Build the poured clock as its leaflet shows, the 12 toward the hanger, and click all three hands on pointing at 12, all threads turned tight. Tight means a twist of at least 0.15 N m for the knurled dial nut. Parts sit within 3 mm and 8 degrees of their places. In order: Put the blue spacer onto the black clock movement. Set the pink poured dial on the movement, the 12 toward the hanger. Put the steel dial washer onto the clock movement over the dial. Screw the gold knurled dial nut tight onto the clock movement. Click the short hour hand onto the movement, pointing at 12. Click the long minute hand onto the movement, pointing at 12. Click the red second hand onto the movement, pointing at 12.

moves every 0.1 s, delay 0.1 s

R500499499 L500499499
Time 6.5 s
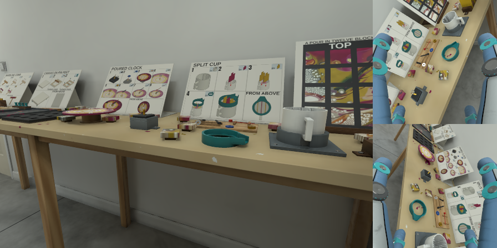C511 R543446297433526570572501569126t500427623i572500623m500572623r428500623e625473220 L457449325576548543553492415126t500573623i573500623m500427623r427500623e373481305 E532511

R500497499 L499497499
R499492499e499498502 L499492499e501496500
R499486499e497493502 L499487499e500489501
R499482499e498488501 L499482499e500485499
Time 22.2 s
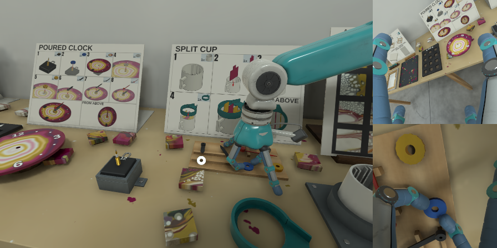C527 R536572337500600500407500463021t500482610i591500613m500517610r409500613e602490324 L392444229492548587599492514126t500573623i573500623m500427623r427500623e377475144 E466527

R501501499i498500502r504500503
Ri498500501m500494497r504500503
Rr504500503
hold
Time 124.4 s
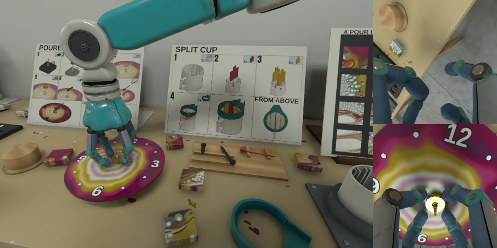C527 R462556328500600500585500447030t500478623i522500623m500522623r478500623e531479330 L402537284481586546588536469032t500526622i519500591m500480623r481500591e388522199 E466527

hold
R501499500500500500500
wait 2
Rt500505500i497500500m500496500r504500500
Ri496500500
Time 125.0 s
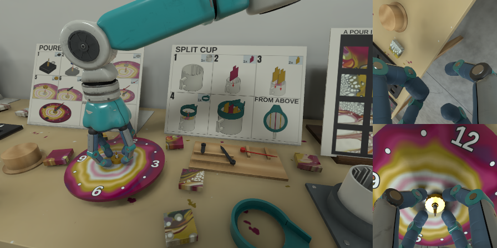C527 R462556328500600500587500451030t500478623i522500623m500522623r478500623e531479330 L402537284481587546588536469032t500526622i519500591m500480623r481500591e388522199 E466527

Rt500505500m500495500r505500500
R500499500500501500500t500505500i496500500m500495500r505500500
R500499500500504500500i496500500m500496500r505500500
R501499499500510500500t500501500i498500501m500499500r502500500
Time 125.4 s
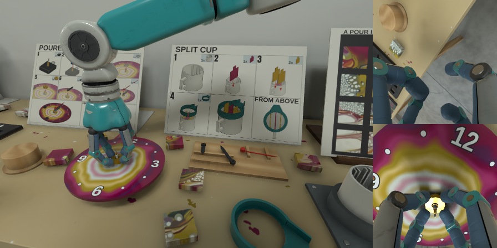C527 R462556328500600500587500450021t500483624i518500623m500518623r482500623e531479330 L402537284481587546588536469032t500526622i519500591m500480623r481500591e388522199 E466527

R501499499500526500500t500506496i493500496m500490495r508500495
R501499499501541500500t500512493i485500491m500482490r516500491
R501499499501549499500t500514492i483500490m500480489r518500490e499499500
R500499499500550499500t500510495i488500494m500485493r513500494
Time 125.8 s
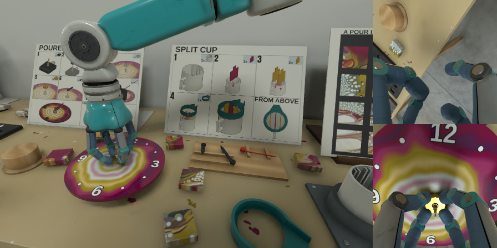C527 R462556328500600500563500422018t500485623i516500622m500516623r485500622e531480330 L402537284481587546588536469032t500526622i519500591m500480623r481500591e388522199 E466527

R500500499500550500500t500507497i494500498m500490496r508500497
R501501500500550500500i492500496m500491495r508500496e499500500
R501501500500550499500t500505498i491500496m500490495r509500496
R500501499501550499500t500506497i490500495m500489494r510500494
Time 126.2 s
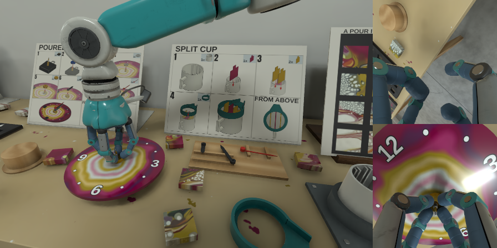C527 R462556328499600500492500400011t500489621i514500621m500513622r487500621e531479330 L402537284480586546588536469032t500526622i519500591m500480623r481500591e387522199 E466527

R500502499501550499500i488500494m500487493r512500494
R500502499500550500500t500507496i487500493m500486492r513500493e500500500
R500502499500550500500t500508495i486500492m500485491r514500492
R500502499500549499500t500509495i485500492m500484491r515500491
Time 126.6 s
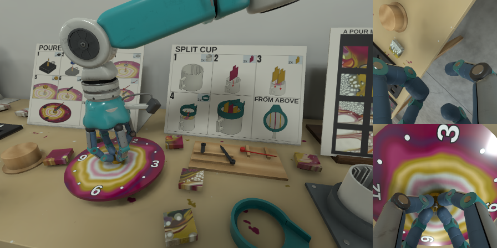C527 R462555328499600500425500433011t500489621i514500621m500513622r487500621e531478330 L402537284480586546588536469032t500526622i519500591m500480623r481500591e387522200 E466527

R500502499500549499500t500510494i484500490m500483489r516500490
R500502499500550500500t500511494i483500490m500481489r517500490e498500499
R500502499500550500500
R500502499500549499500
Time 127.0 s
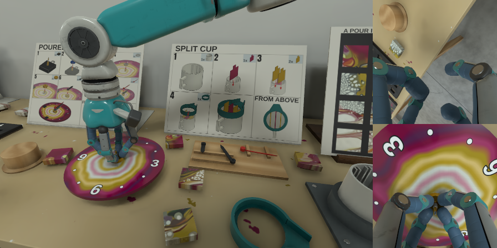C527 R462556328500600500400500502011t500489621i514500621m500513622r487500621e531478330 L402537284480586546588536469032t500526622i519500591m500480623r481500591e387522199 E466527

R500502499500540499500
R500502499500530500500
R500502499500526500500
R500502499500525500500e498499500
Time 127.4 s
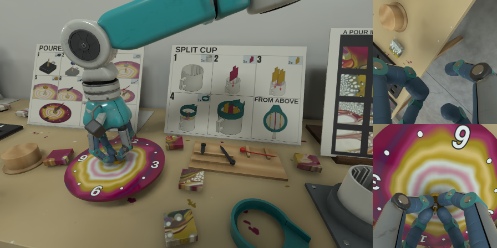C527 R462556328500600500419500559011t500489621i514500621m500513622r487500621e531479330 L402537284481586546588536469032t500526622i519500591m500480623r481500591e388522199 E466527

R499502499500526499500
R499502499500526499500
R499502499500525500500
R500502499500525500500
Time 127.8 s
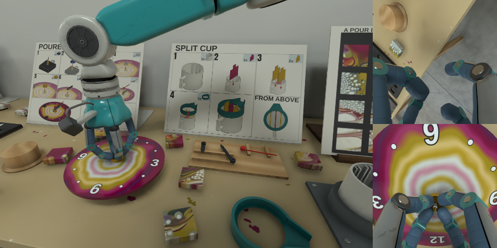C527 R462555328500600500448500585011t500489621i514500621m500513622r487500621e531477330 L402536284481586546588536469032t500526622i519500591m500480623r481500591e387522200 E466527

R499502499500525500500
R499502499500524500500
R499502499500518500500
R499502500500512500500
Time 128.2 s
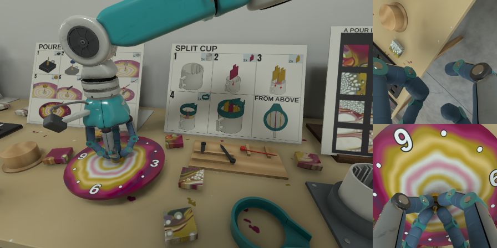C527 R462555328500600500482500598011t500489621i514500621m500513622r487500621e531478330 L402536284480586546588536469032t500526622i519500591m500480623r481500591e387522200 E466527

R499501500500509500500
R499501500500509500500
R499502500500509500500
R499502500500508500500e499498499
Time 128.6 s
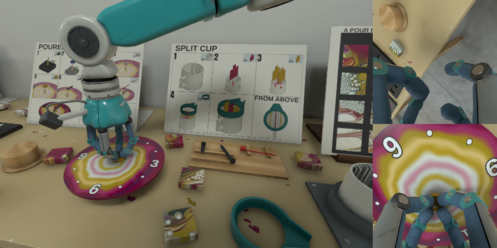C527 R462555328500600500498500600011t500489621i514500621m500513622r487500621e531478330 L402536284480586546588536469032t500526622i519500591m500480623r481500591e387522200 E466527

R499501500500508500500
R499501500500509500500
R499502500500509500500
R499502500500508500500
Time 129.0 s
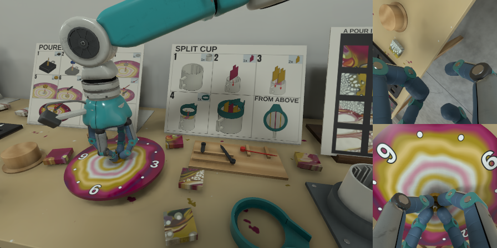C527 R462555328500600500511500599011t500489621i514500621m500513622r487500621e531478330 L402536284480586546588536469032t500526622i519500591m500480623r481500591e387522200 E466527

R499501500500508500500
R499501500500509500500
R499502500500509500500
R499502500500509500500
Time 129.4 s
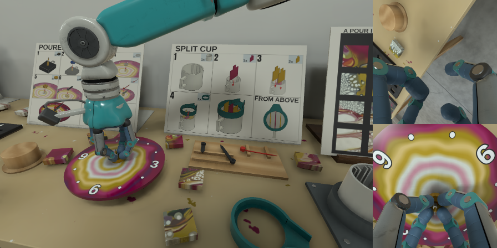C527 R462555328500600500523500597011t500489621i514500621m500513622r487500622e531478330 L402536284480586546588536469032t500526622i519500591m500480623r481500591e387522200 E466527

R499501500500509500500
R499501500500509500500
R499502500500509500500
R500499500500497500500
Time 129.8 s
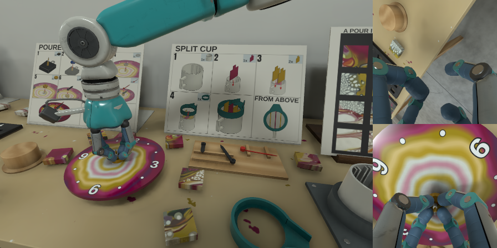C527 R462555328500600500535500594011t500489621i514500621m500513622r487500622e531478330 L402536284480586546588536469032t500526622i519500591m500480623r481500591e387522200 E466527

hold
hold
hold
hold
Rt500508495i486500492m500485491r514500491
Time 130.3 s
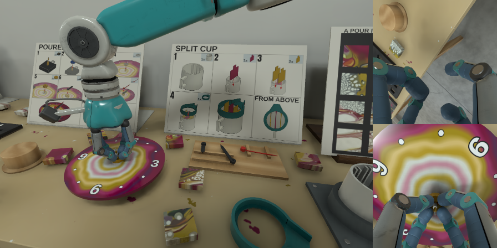C527 R462555328500600500533500594011t500489621i514500621m500513622r487500622e531478330 L402536284481586546588536469032t500526622i519500591m500480623r481500591e387522200 E466527

Rt500500498i495500497m500494496r505500496
Rt500491501i506500501m500506500r493500500
Rt500487502i510500502m500510502r489500502
Rt500488503i511500503m500512502r488500503
Ri507500502m500508502r493500502
Rm500503501
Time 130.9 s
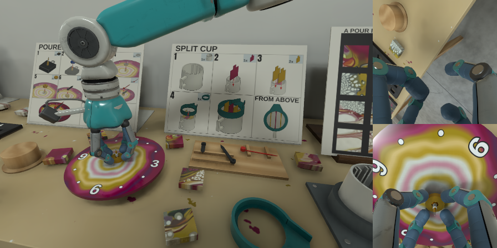C527 R462555328500600500533500594029t500478623i521500623m500521623r479500623e531478330 L402536284481587546588536469032t500526622i519500591m500480623r481500591e388522200 E466527

hold
R500494499
R500485499t500501500
R501475500
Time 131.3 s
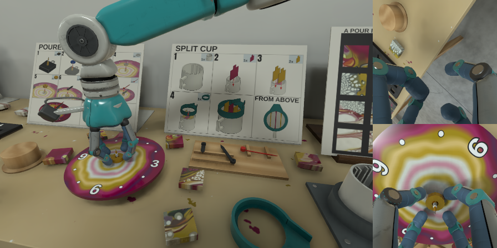C527 R462554328500600500533500594034t500476623i524500623m500524624r476500623e531478330 L402536284481587546588536469032t500526622i519500591m500480623r481500591e388522199 E466527

R501469499
R500474499
R500487499
hold
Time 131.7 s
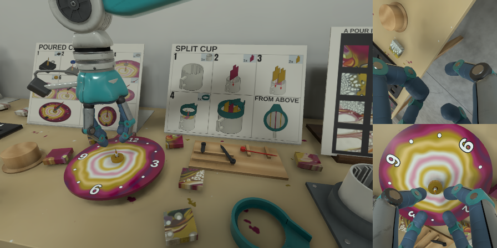C527 R462543328500600500533500594033t500477623i524500623m500524624r476500623e532472331 L402536284481586546588536469032t500526622i519500591m500480623r481500591e387522200 E466527

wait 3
Rt500497501i504500501m500502501r496500501
Rt500485504i517500504m500514503r485500503
Rt500471504i547500500m500531503r451500499
Rt500459500i563500487m500542500r443500492
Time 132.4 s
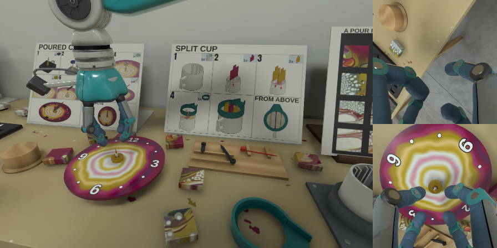C527 R462543328501600500533500594041t500472625i529500625m500527625r472500624e533471331 L402536284481587546588536469032t500526622i519500591m500480623r481500591e388522199 E466527

Rt500468497i550500485m500537497r450500487
Rt500478495m500523495
Ri511500493r488500493
Ri508500493r493500494
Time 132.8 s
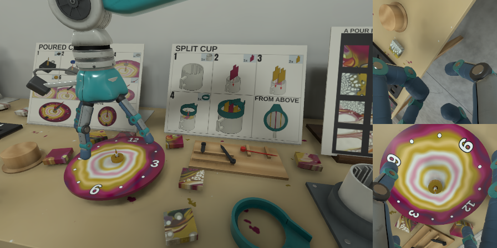C527 R462543328501600500533500594124t500432625i588500615m500569625r414500616e533472331 L402536284481587546588536469032t500526622i519500591m500480623r481500591e388522200 E466527

Ri506500495
R506499503504497503500t500511500m500492500r493500494
R515499508509494509500t500513500m500488500
R521500511513491513500t500512500m500488500e538490512
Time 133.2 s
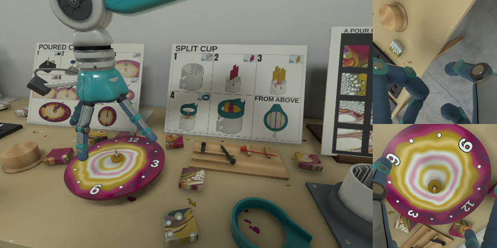C527 R463543328499600502531498595126t500430623i596500609m500571623r410500614e534471331 L402536284481587546588536469032t500526622i519500591m500480623r481500591e388522200 E466527

R523500512515490514500t500508500m500489500e539491510
R523500513516490513500t500506500m500489500e540494508
R525501514516489510500t500505500m500489500e537496505
R527503515515489507500t500505500m500489500
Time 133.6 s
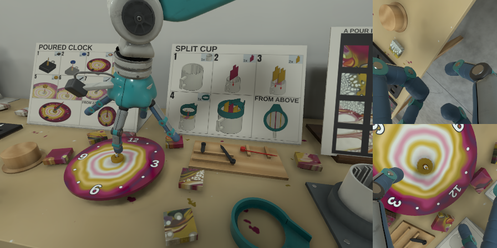C527 R472544335477595522519482597098t500444624i596500608m500556624r406500611e551468336 L402537284481587546588536469032t500526622i519500591m500480623r481500591e388522199 E466527

R527504515512489503500t500506500m500489498
R526504516510489499500t500507500m500489495
R526505516509490496500t500508500m500488491
R526506516506490494500t500508499m500487490
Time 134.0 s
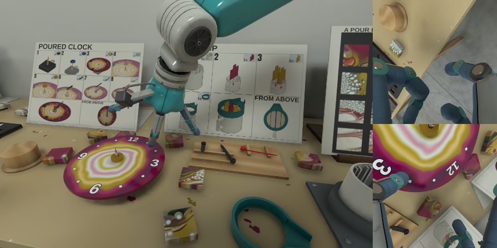C527 R483545342467588535504465593078t500451623i596500608m500542622r406500610e565467337 L402536284481587546588536469032t500526622i519500591m500480623r481500591e387521200 E466527

R525506516503490492500t500507496m500488492e514492498
R525507517500490490500t500509494m500489496e508489498
R525507516497490489500t500510491m500490499
R524508516493490487500t500512491m500494499
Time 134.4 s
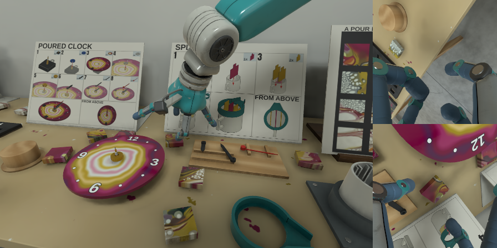C527 R494548349472590535485460591053t500461620i596500608m500527612r406500610e572463336 L402536284481587546588536469032t500526622i519500591m500480623r481500591e387521200 E466527

R524510516489489486500t500510494m500494500
R521509516487489486500t500507497m500495500
R520509515485490486500t500505499m500496500
R517511511485491489500t500505500
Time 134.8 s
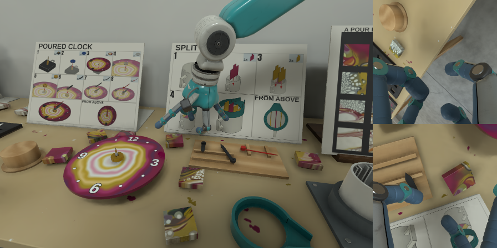C527 R505553357487598518464479591032t500474612i596500608m500520611r405500610e572461336 L402536284481586546588536469032t500526622i519500591m500480623r481500591e387521200 E466527

R513513507488492492500t500505500
R508511504493495495500t500506500
Rt500505500
Rt500502499i499500501m500496498r499500499
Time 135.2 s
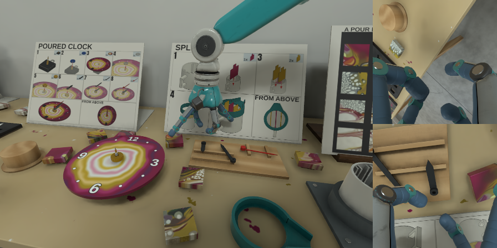C527 R511559360499600500453500588024t500480611i596500608m500517611r405500610e569467336 L402536284481587546588536469032t500526622i519500591m500480623r481500591e387521200 E466527

Rt500501500i499500500m500499500r498500498
Ri500500499m500501500
R501505500i501500499m500502501
R502517500
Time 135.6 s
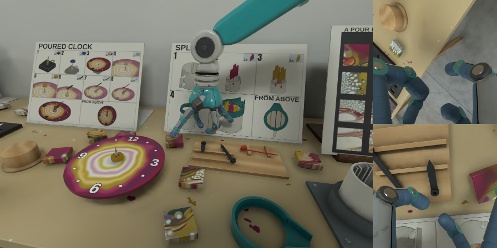C527 R511559360500600499453500588020t500482611i595500609m500516611r406500610e568467336 L402536284481587546588536469032t500526622i519500591m500480623r481500591e387521200 E466527

R502522500e492513501
R501520500e493510500
R500513499
R501508499
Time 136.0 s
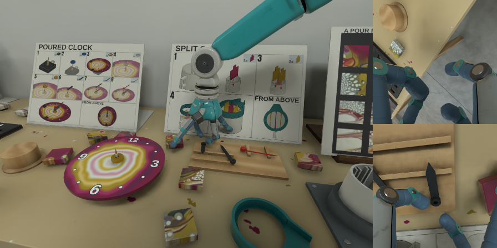C527 R511568361500600499453500588021t500482611i597500608m500517611r406500610e566473337 L402536284480586546588536469032t500526622i519500591m500480623r481500591e388522199 E466527

R501503499500499500500
R502500498500497500500
R503499496500496500500
R504499496500496500500
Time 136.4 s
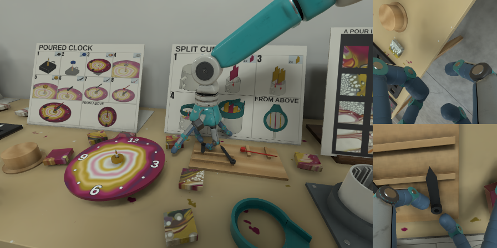C527 R512571360500600499451501587021t500482611i597500608m500517611r406500610e565474337 L402537284481587546588536469032t500526622i519500591m500480623r481500591e388522199 E466527

R504499496500495500500r497500497
R504498495500495500500
R505498495500495500500r498500498
R505498496500495500500r497500497
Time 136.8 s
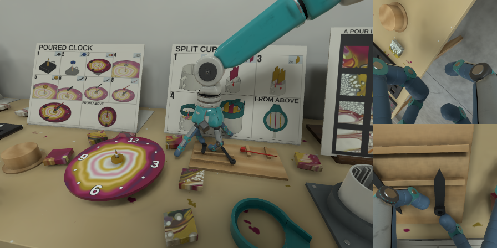C527 R513571359500600499445501583021t500482611i597500608m500517611r406500610e567474337 L402537284481587546588536469032t500526622i519500591m500480623r481500591e388522199 E466527

hold
R500499500500499500500
R499499501r498500498
R499499501
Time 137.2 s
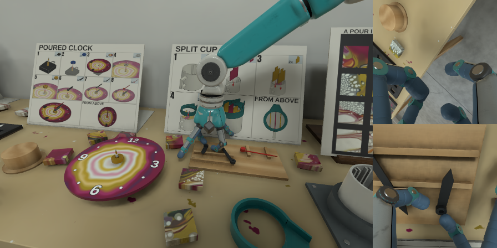C527 R514571358500600499441501581021t500482611i597500608m500517611r405500610e568474337 L402537284481586546588536469032t500526622i519500591m500480623r481500591e388522199 E466527

hold
Rr497500497
Rr498500498
R500499499500499501500
R499499499500498501500
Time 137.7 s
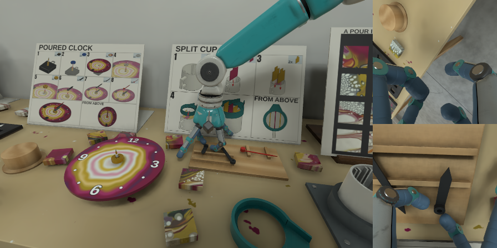C527 R514571358500600499441501581021t500482611i597500608m500517611r406500611e568474336 L402537284481587546588536469032t500526622i519500591m500480623r481500591e388522199 E466527

R498498499500498500500
R498498499500498500500r497500497
R498498499500498500500r498500498
hold
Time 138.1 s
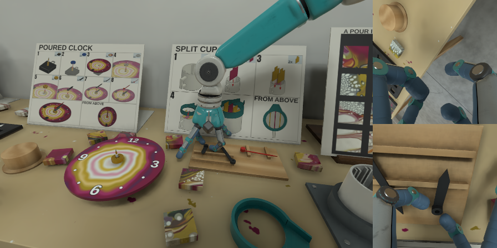C527 R513571358500600499439500579021t500482611i597500608m500517611r406500611e568474336 L402537284481587546588536469032t500526622i519500591m500480623r481500591e388522199 E466527

hold
R501499500r498500498
hold
Rt500505500m500495500r496500497
hold
Rt500505500m500495500
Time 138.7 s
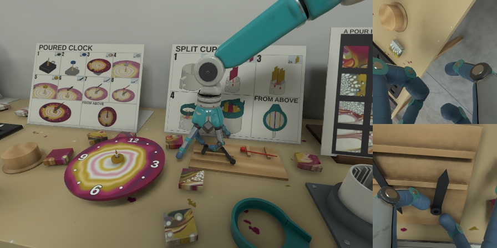C527 R513571358500600499438501578017t500485611i597500608m500516612r406500611e567474337 L402537284481586546588536469032t500526622i519500591m500480623r481500591e388522199 E466527

Rt500505500m500495500
Rt500505500m500495500
Rt500501499m500499499
Rt500502498i498500502m500496497r501500501
